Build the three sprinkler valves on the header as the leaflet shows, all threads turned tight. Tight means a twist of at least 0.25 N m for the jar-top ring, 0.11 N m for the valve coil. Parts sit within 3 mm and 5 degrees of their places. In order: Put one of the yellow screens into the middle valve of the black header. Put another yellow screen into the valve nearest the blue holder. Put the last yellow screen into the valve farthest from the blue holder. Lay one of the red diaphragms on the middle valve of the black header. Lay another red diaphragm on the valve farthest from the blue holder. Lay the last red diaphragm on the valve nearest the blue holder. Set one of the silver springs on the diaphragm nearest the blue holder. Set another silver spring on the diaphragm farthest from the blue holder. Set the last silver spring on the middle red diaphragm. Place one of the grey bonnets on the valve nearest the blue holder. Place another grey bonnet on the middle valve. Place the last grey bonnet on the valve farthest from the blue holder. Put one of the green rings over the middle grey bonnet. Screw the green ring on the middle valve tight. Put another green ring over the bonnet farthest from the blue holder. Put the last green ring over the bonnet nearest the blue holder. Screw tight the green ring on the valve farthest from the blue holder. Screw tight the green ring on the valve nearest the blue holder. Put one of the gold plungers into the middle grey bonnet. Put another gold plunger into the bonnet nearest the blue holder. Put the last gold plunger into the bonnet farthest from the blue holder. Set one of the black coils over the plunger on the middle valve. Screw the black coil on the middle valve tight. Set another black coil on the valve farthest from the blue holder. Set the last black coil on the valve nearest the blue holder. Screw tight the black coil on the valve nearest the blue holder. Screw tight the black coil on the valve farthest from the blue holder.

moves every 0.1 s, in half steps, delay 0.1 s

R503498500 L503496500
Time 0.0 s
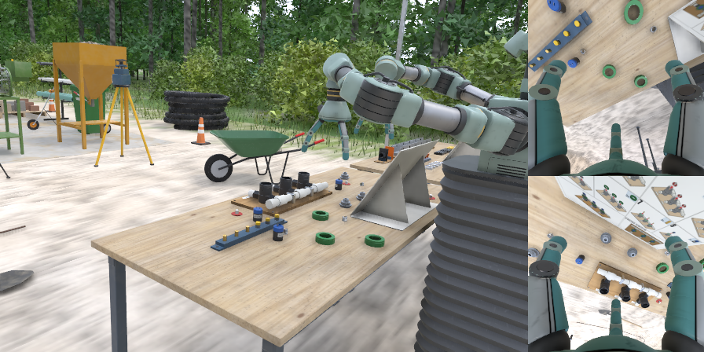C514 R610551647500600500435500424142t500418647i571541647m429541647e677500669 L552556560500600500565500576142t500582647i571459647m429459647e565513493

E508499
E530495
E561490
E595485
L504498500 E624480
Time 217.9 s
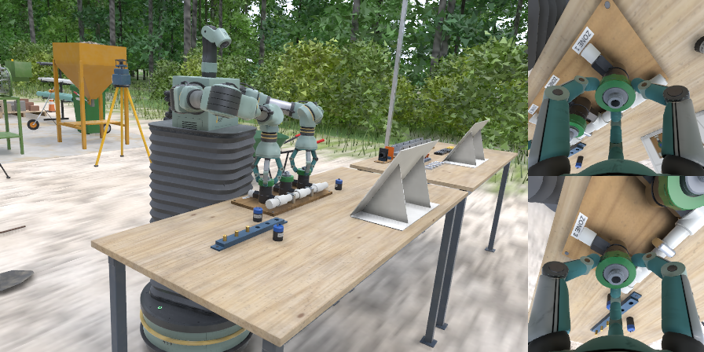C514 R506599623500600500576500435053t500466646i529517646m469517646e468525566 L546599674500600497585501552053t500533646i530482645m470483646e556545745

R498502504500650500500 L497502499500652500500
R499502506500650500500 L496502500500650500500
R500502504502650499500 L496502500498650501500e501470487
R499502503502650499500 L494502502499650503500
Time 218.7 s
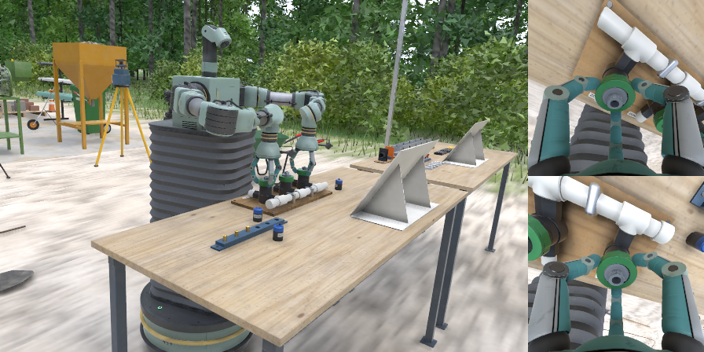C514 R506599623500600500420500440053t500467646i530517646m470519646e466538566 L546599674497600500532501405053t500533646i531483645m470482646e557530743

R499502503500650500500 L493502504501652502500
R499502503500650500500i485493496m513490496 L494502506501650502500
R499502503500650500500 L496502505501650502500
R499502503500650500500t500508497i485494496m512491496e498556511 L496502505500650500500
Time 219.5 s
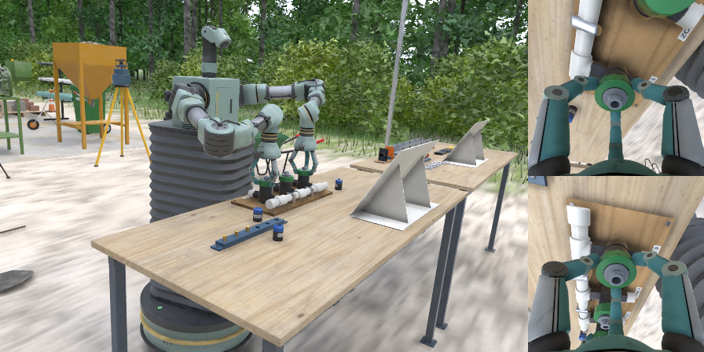C514 R506599623500600500458500591053t500466646i531517646m470517646e465554568 L545599674501600502401501489053t500533646i531482645m470482646e556517739

R499500503500592500500t500499500i501501500m500501500e500508504 L499502506500592500500t500501500i501500500m499500500
R500498504499532498500t500499500i502502500m498502500e502474492 L500500504498532504500t500502500i502499500m499499500
R500498504500474500500t500498500i502502500m497502500 L499498503496474505500t500503500i503499500m498498500
R499494503500416500500t500497500i503502500m496502500 L498496501496416505500t500504500i503498500m497498500
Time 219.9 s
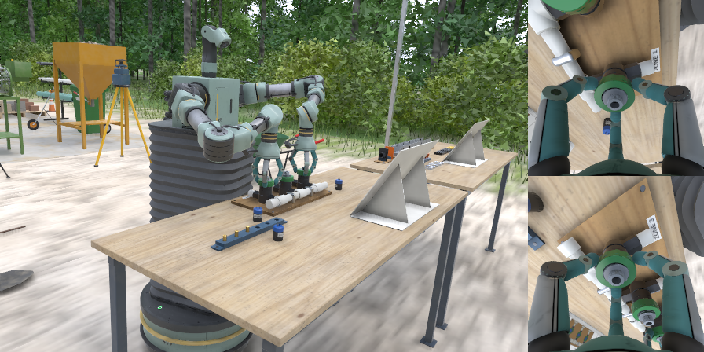C514 R506599623500600500515500599057t500464646i533517646m469519646e465556569 L545599674502600501411501545056t500534646i532481646m468482646e556514739

R499496503500380500500t500494500i504503500m495502500 L498496501498380501500t500507500i505497500m495497500
R497496502500360500500t500494500 L498496501500360500500i503498501m496498500
R497496502500354500500t500497500 L498496501500354500500m497499500
R498496501500352500500 L497496502500352500500
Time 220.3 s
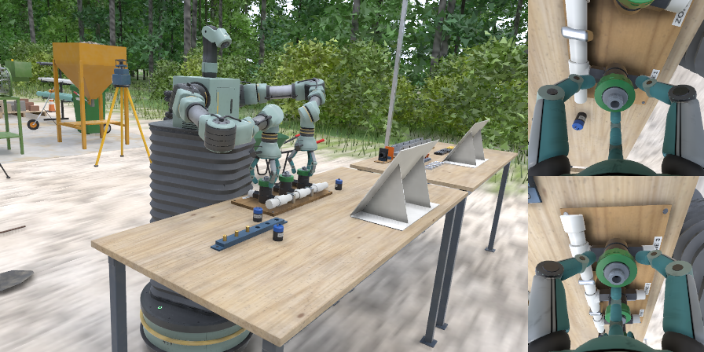C514 R506599624500600500456500590067t500458646i536520646m464521646e466549567 L546599674500600500401500486067t500541646i537479646m464479646e556518740

R499496503500352500500i501501500 L497498502500352500500
R499498503500352500500 L498498501500352500500t500501501e503540505
R499498503500352500500 L498498501500352500500
R498498501500352500500 L500498500500350500500
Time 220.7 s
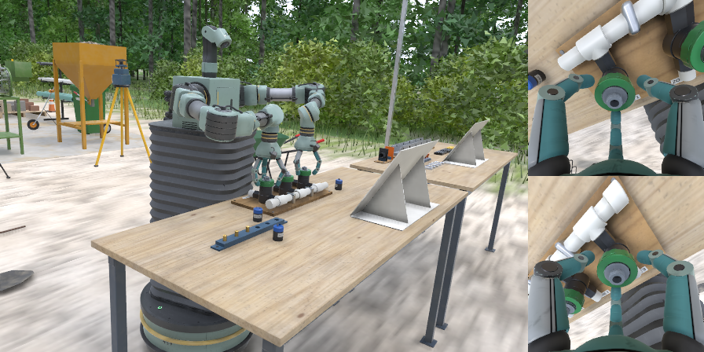C514 R506599624500600500402500522069t500457646i537521646m464521646e467540566 L545599674500600500448500415069t500543646i537478647m463479646e557523742

R498496501500352500500 L500498500500352500500
R497496502500354500500 L498498501500354500500
R497496502500356500500 L498498501500356500500
R499498503500356500500 L498498501500356500500
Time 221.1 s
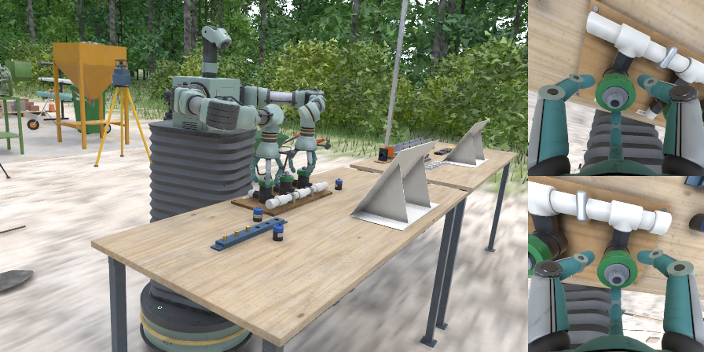C514 R506599624500600500422500438069t500457646i537521646m464521646e467533566 L546599674499600500534500406070t500543647i537478647m463479646e557530743

R499498503500354500500 L499498503500354500500
R498498501500354500500 L499498503500352500500
R498498501500352500500 L499498503502352499500e496550500
R497498502500352500500 L499498503502352499500
